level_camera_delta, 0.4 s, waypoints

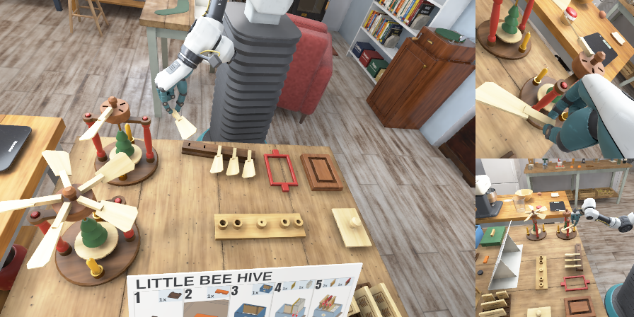R -111 498 615, 6 100 -7, -84 1 -54, 1, tips 15 35 124, 16 57 125, 7 45 62, -10 43 55, -22 42 51. Base. Camera 714, 12 74 66, 99 -17 0

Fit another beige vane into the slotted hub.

R409447457499463498499t501512496i502488496m500499500r500499500l501499501 B500500500
